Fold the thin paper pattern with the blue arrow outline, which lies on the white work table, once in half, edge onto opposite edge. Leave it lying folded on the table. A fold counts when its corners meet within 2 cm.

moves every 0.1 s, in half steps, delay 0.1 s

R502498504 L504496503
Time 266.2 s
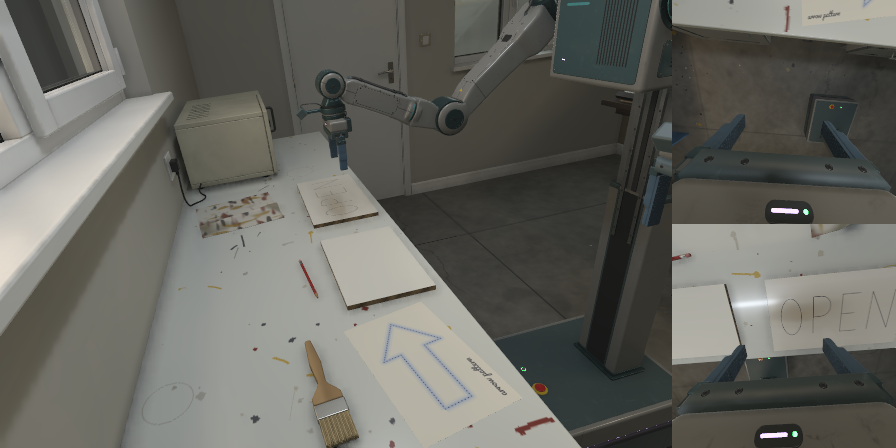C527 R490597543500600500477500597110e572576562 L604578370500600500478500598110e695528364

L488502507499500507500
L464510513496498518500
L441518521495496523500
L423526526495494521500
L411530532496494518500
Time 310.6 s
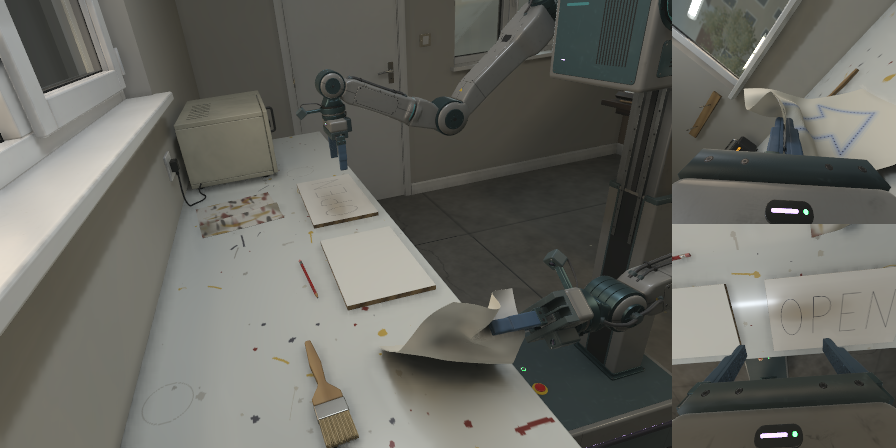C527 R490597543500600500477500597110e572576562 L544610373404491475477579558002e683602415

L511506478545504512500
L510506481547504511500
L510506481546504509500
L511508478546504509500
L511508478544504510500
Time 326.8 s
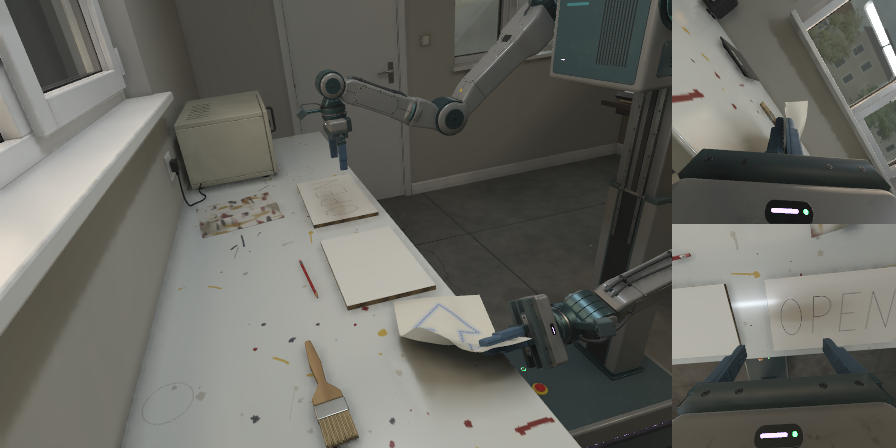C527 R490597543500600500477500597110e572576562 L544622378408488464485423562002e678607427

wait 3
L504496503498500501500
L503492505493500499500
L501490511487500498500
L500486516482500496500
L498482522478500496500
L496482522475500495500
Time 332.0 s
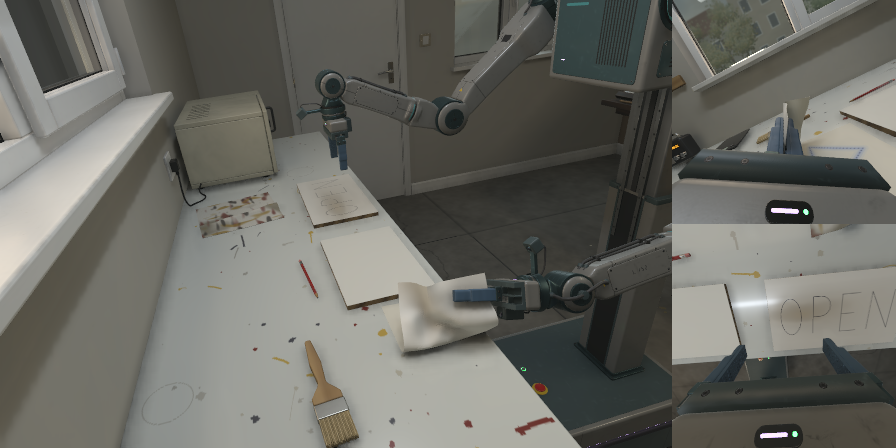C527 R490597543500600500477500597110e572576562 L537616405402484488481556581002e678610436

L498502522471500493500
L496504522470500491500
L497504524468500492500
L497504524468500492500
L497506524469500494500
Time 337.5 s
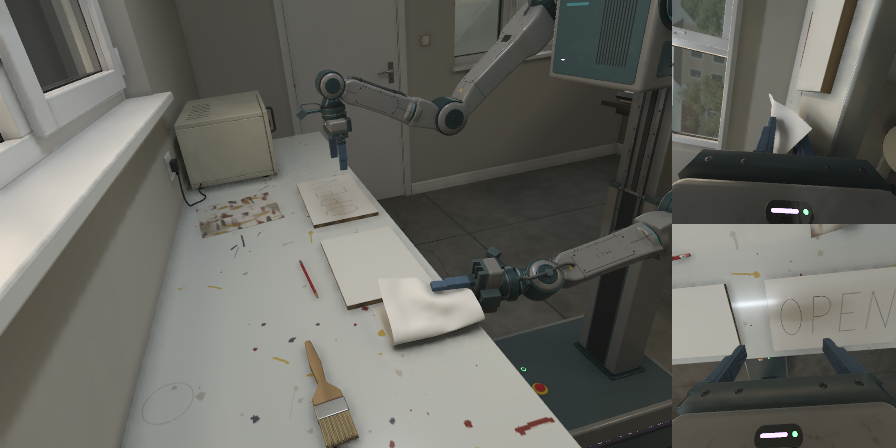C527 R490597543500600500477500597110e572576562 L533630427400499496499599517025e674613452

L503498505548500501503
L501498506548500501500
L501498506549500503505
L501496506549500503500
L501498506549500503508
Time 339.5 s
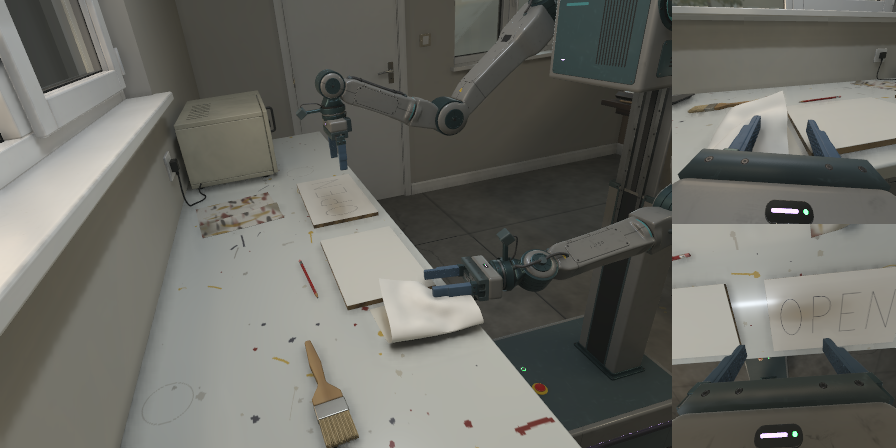C527 R490597543500600500477500597110e572576562 L532628432400500496496511599066e674614456

L502488495533500502500
hold
hold
L503496501504500500500
hold
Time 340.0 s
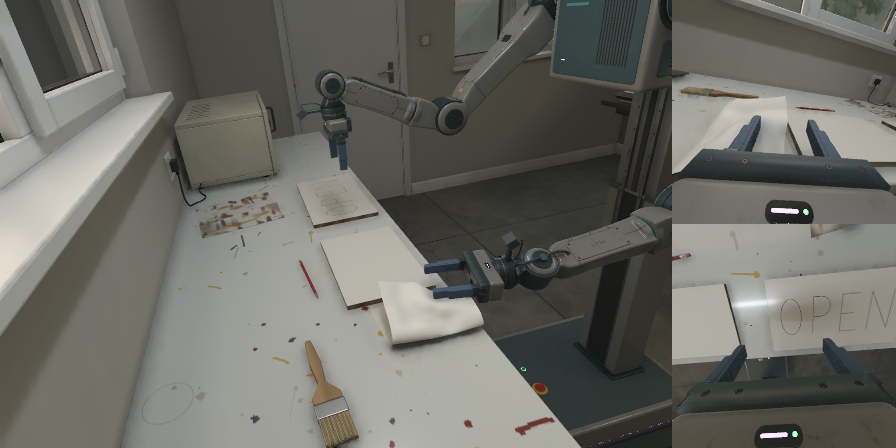C527 R490597543500600500477500597110e572576562 L532627432400499496496490599066e674614456

hold
hold
hold
L499496498507492501496
L496494497518482499492
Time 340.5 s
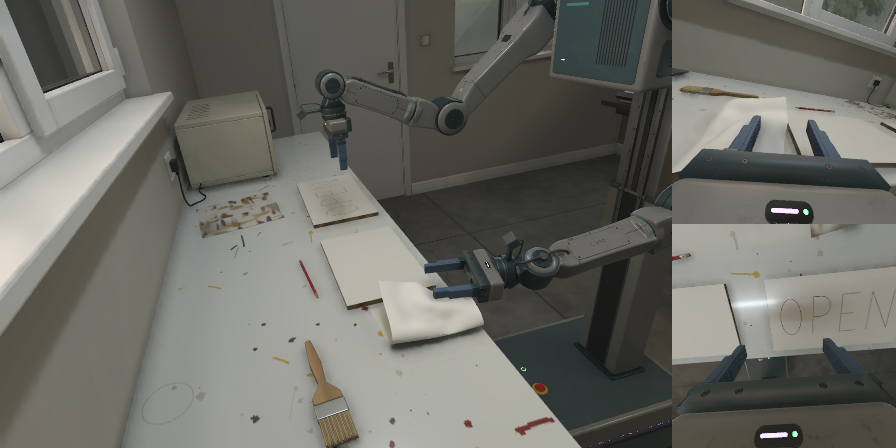C527 R490597543500600500477500597110e572576562 L533627432400500495495489599066e675614456

L493490495530472497500
L490488494538464495497
L488486491546460493500
L490488490549458489496
L492490489551460486500
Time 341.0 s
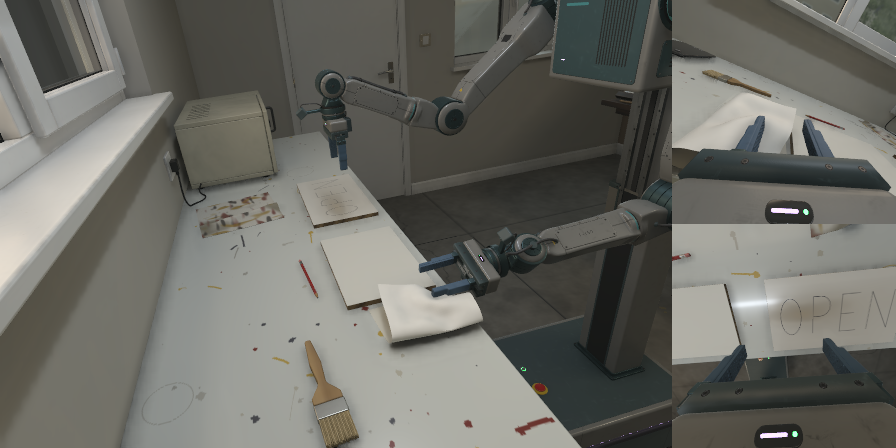C527 R490597543500600500477500597110e572576562 L530625430403505475474467591050e672614463

L493492488552464483495
L495496487553468480500
L497498486553472476494
L497500486554478469500
L499502489553484464496
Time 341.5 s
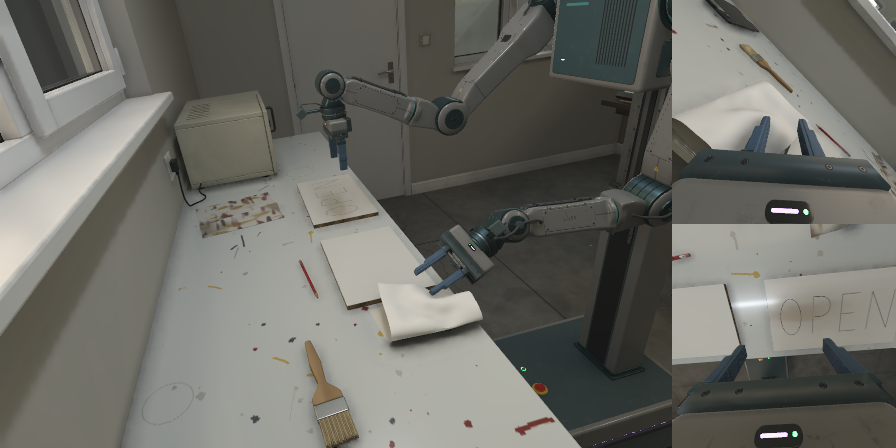C527 R490597543500600500477500597110e572576562 L529625426415534458447442562039e663613470

L500502491552492461500
L501506493549498455495
L502506495545504453500
L503506496543510449497
L503506496539514450500
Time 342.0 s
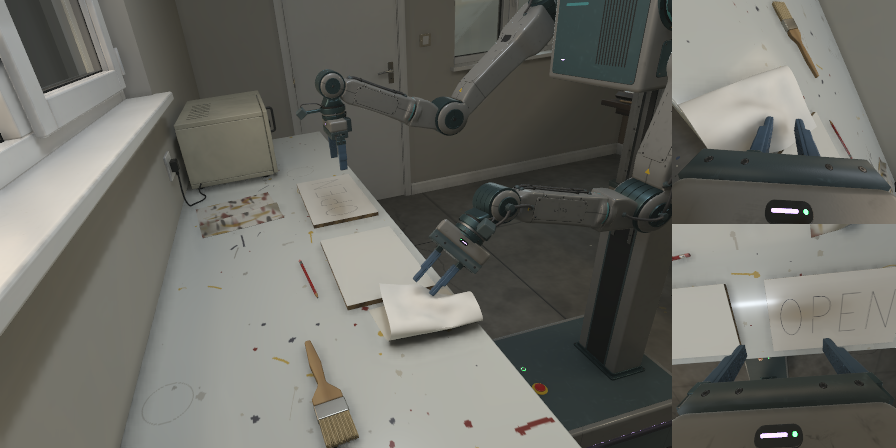C527 R490597543500600500477500597110e572576562 L528626424430565471430443542027e654612462

L505506497534514450500
L504506500518508449500
L504508500499502448497
L503508501484500445500
L504508503476498443503
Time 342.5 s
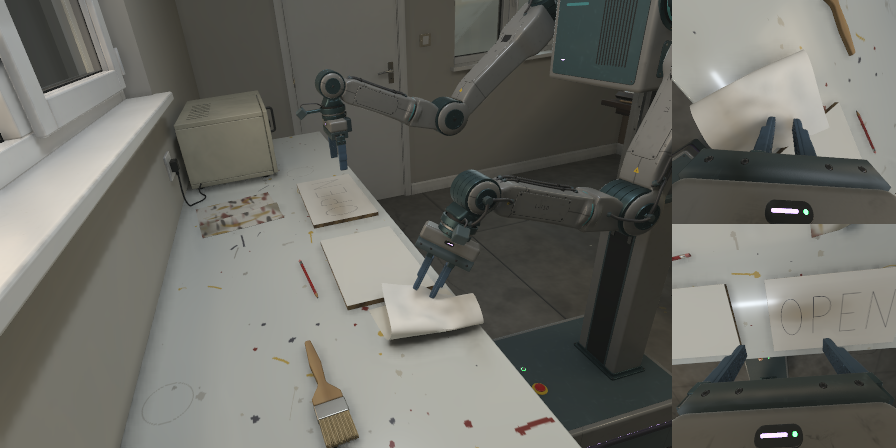C527 R490597543500600500477500597110e572576562 L528628424456589485415465539024e639606452

L503506501473498442500
L503506501472500440512
L504504500473506442500
L505502497472512445524
L508500493474522453500
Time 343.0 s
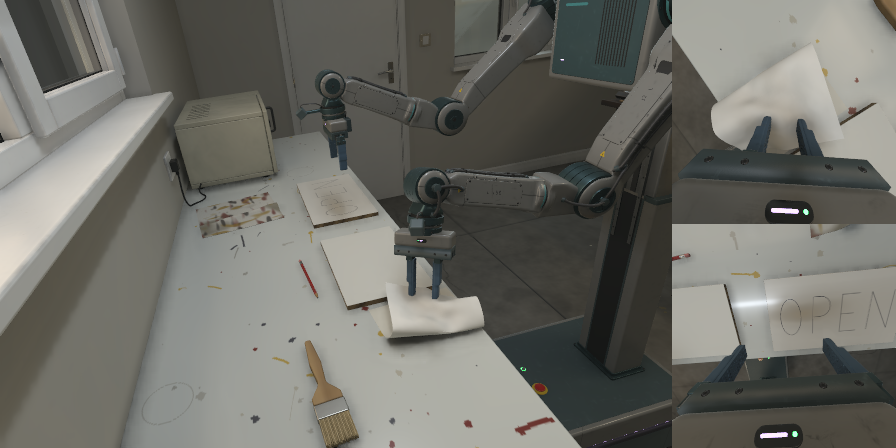C527 R490597543500600500477500597110e572576562 L528631424494595468410509542046e620597459

L511500492478528460510
L514500488482530471500
L513498486487526480503
L513498486492522489500
L510498490496516493500
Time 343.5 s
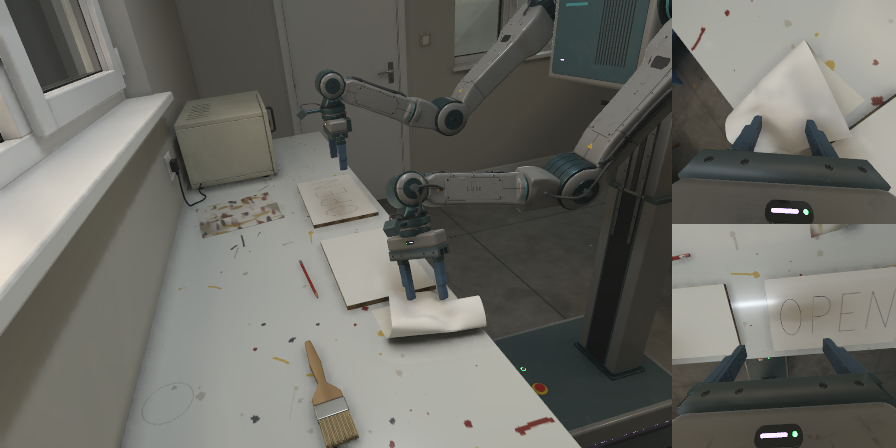C527 R490597543500600500477500597110e572576562 L530631421509589455424535554062e614593462

hold
hold
hold
hold
L505496502500488500503
L512498505500472500500
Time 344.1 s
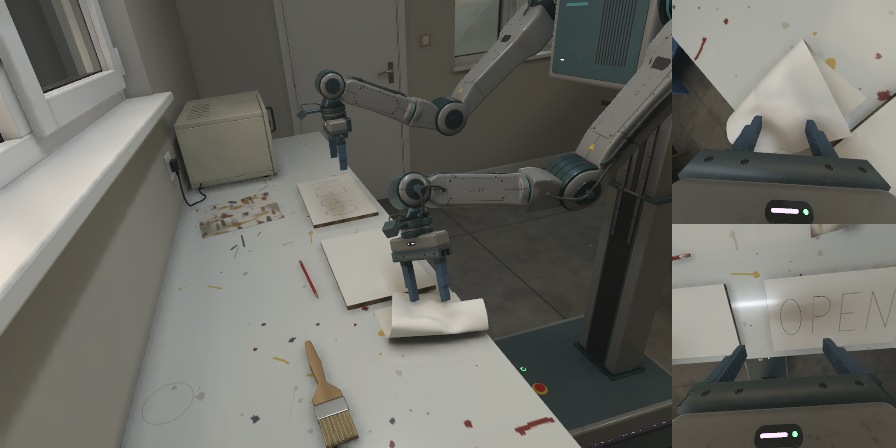C527 R490597543500600500477500597110e572576562 L531631420509588454428538558062e615593462

L514498508502458499500
L516502512502448499500
L517502514504442498500
L515502515506440499500
L516502516507440501500
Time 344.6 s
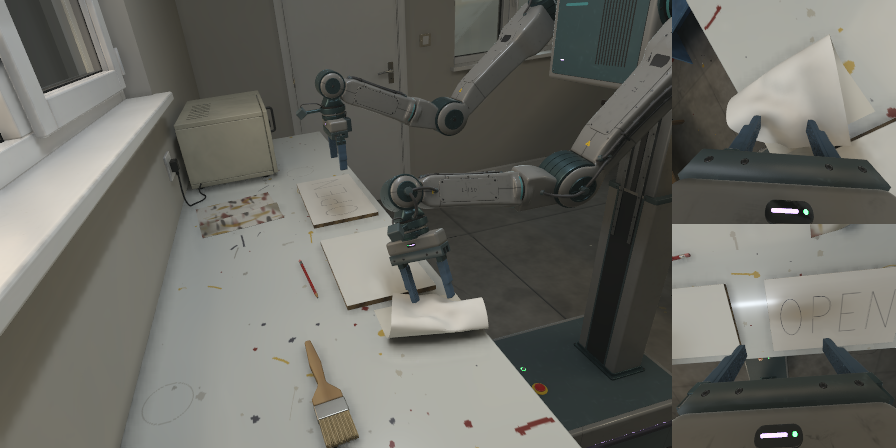C527 R490597543500600500477500597110e572576562 L533632422521589459415537537065e611590460

L514504517507440505500
L512506518508440507500
L510508519508440511500
L509510520507442517500
L508512519504444520500
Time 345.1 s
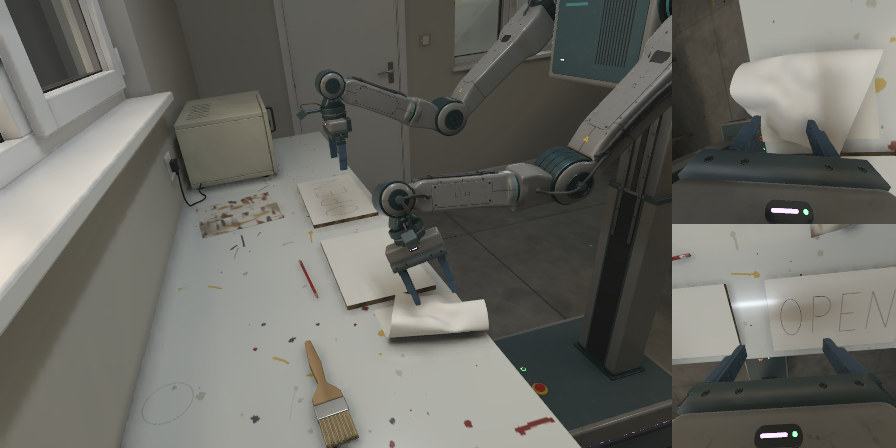C527 R490597543500600500477500597110e572576562 L535634426532592477405532496065e607587455

L506510515502454521500
L504508512500464521500
L503504510
L503502505499488507500
hold
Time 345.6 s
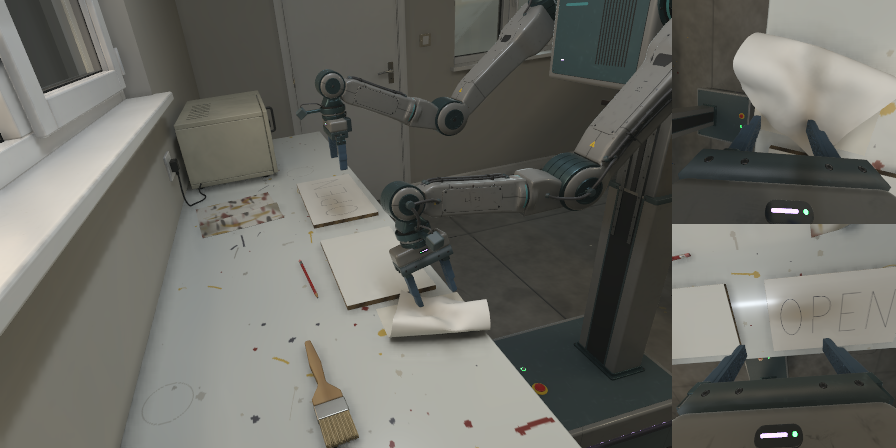C527 R490597543500600500477500597110e572576562 L536636429525596485406520471065e611590455

L501498502
hold
hold
L501500502495498507496
L502506504490496515500
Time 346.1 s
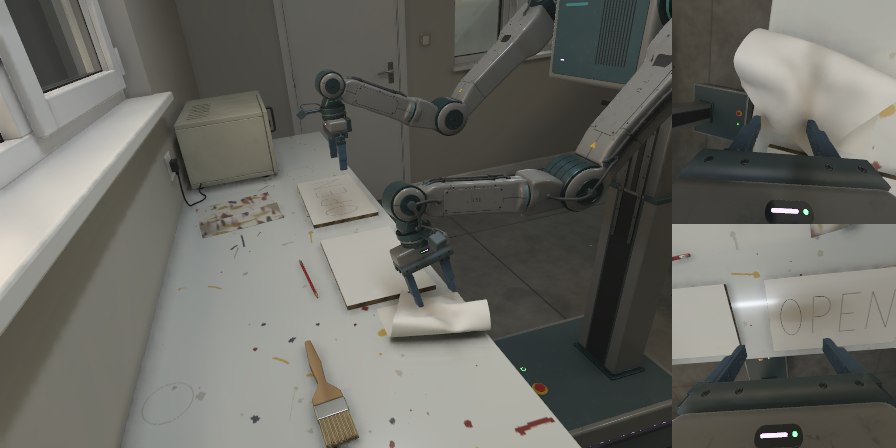C527 R490597543500600500477500597110e572576562 L536636429524596485407519469065e611590455

L502512504484494520500
L502514504479492525500
L501512502478492523500
L501510502483494518500
L501506502489498513500
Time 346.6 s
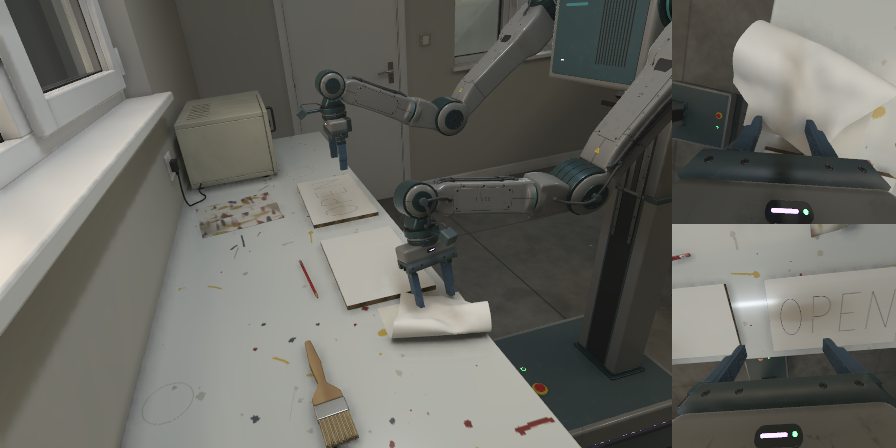C527 R490597543500600500477500597110e572576562 L536639429512596475407502464061e617595459

hold
hold
L503500501500500500497
L503500501500500500496
L503500501500500500490
hold
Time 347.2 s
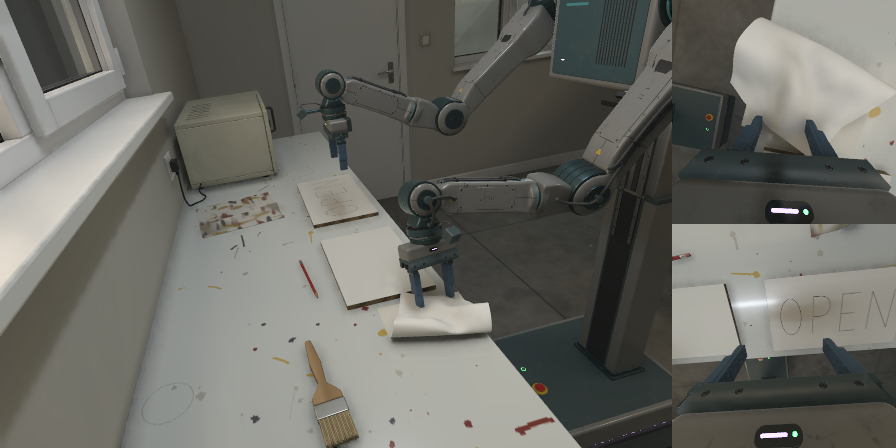C527 R490597543500600500477500597110e572576562 L535639430508596472407497464061e620597462

L502500499500500500509
hold
hold
hold
hold
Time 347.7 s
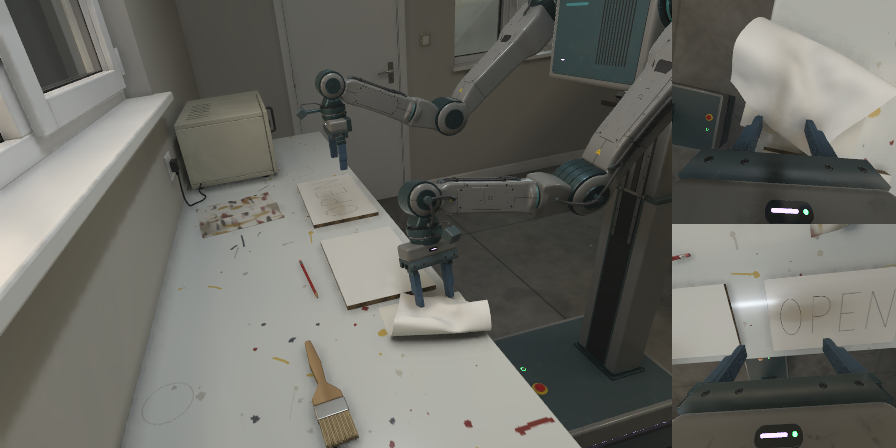C527 R490597543500600500477500597110e572576562 L535639430508596472407497464060e619597462

hold
L504500498500500500496
L504502498
L502504499498500501503
L500504500498502501500
L497504499500504500511
L492504498500508500500
L486504496500510500518
L485504497500510500500
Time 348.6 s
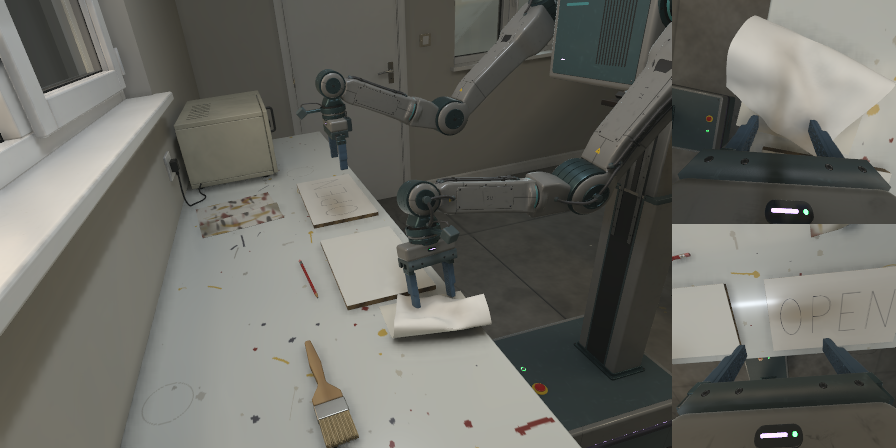C527 R490597543500600500477500597110e572576562 L534639430508596472406498467080e619596462

L484504495500510500506
L482504496500510500500
L482504496500508500503
L482504496501508502500
L486504496501506502500
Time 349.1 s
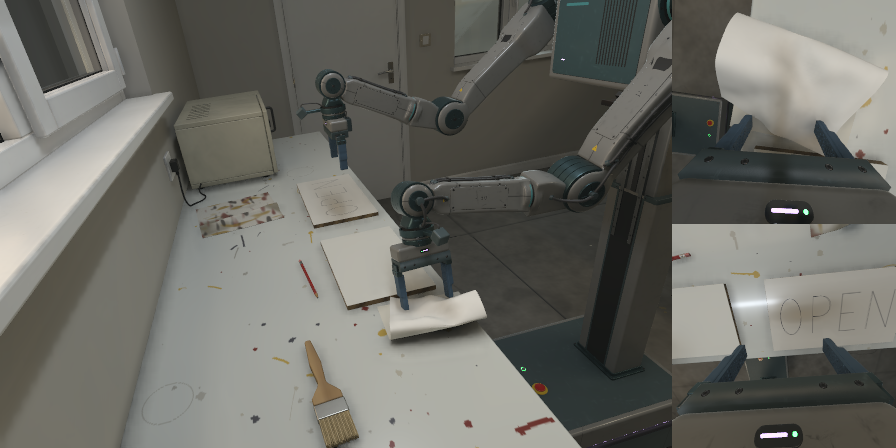C527 R490597543500600500477500597110e572576562 L531639429507596471404499472090e616594461

L489504497
L492504498499504503500
hold
hold
hold
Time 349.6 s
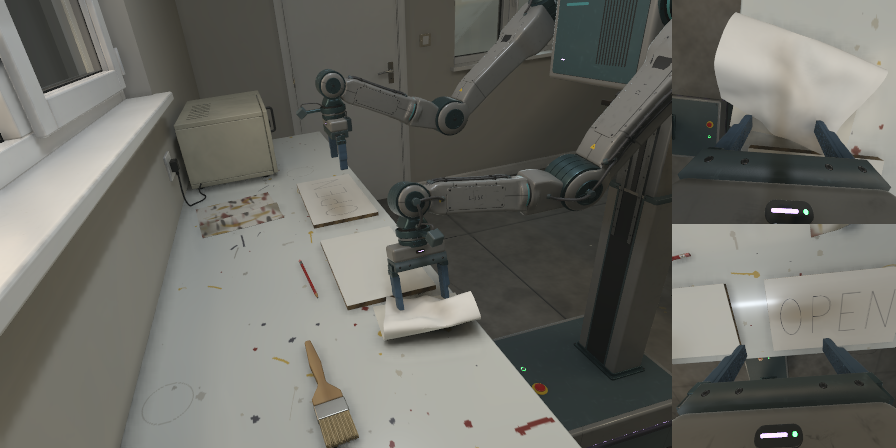C527 R490597543500600500477500597110e572576562 L529639429506596471403499475090e614593461

L499504498500500500500
L499504498501500497504
L498504496
L495504496501500497510
L495504496
L494504494500500500516
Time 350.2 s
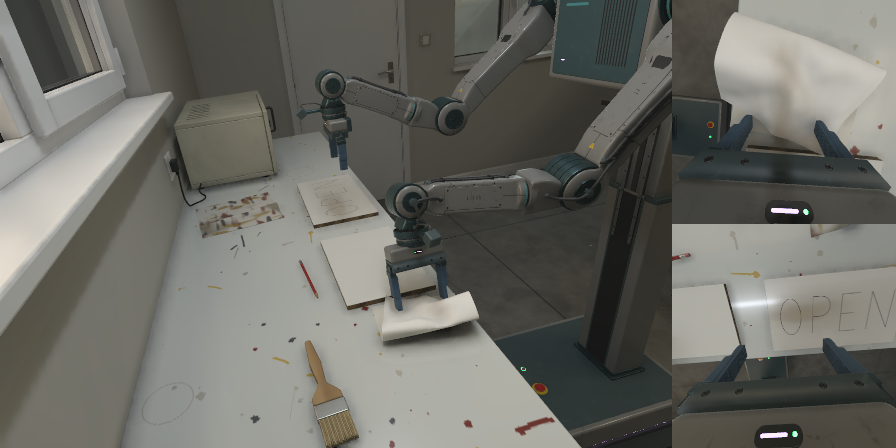C527 R490597543500600500477500597110e572576562 L528639429507596472403500475089e613592460

L493504495
L492504493500500500504
L490504494
L493504495
hold
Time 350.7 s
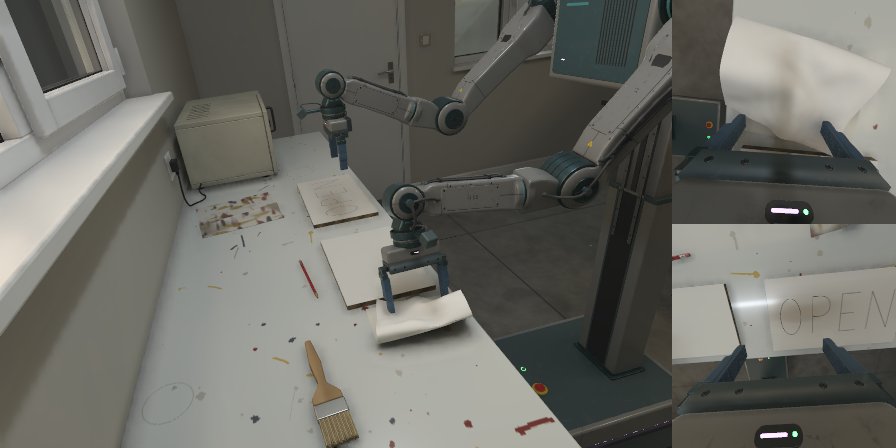C527 R490597543500600500477500597110e572576562 L526639428507596471403500475109e611591459

hold
hold
hold
L502502499502500495490
L502500499504498491490
L496498500503496489490
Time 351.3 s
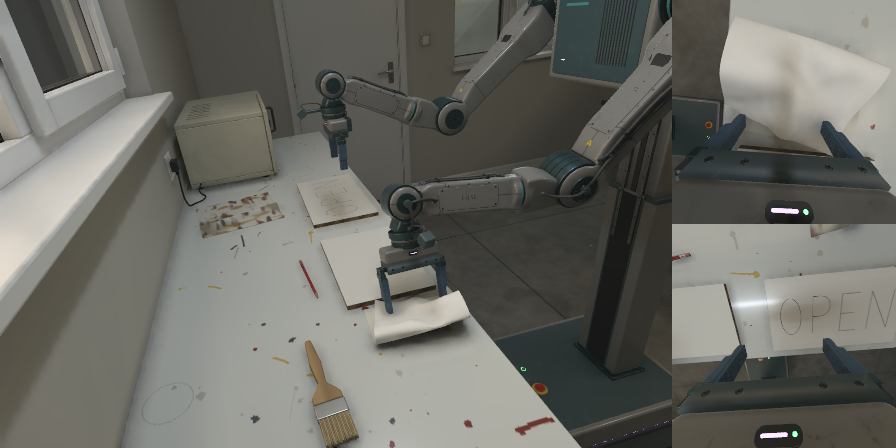C527 R490597543500600500477500597110e572576562 L525639428507596471403500475109e611590459

L490500499503492489500
L486500499502490492485
L488502499502490495500
L493504499500494500500
L497508499498496505500
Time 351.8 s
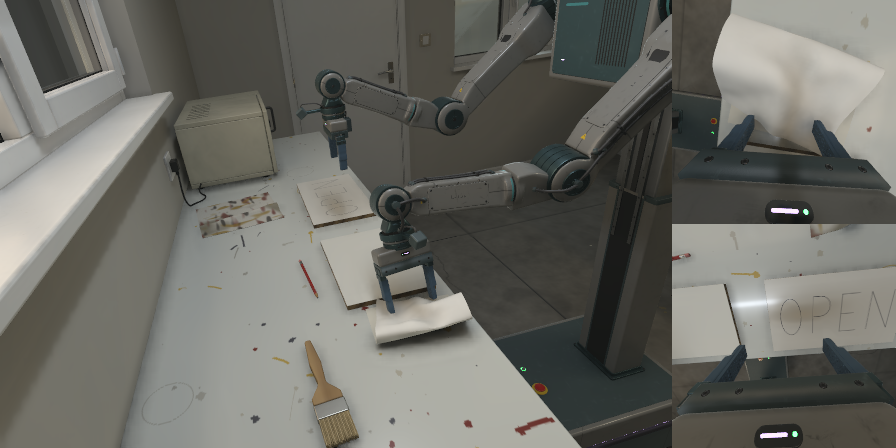C527 R490597543500600500477500597110e572576562 L523639428513595473405505470084e605585457

L500510500499498510500
L502510499499500510500
L504510498499500507500
L504508498499500503500
hold
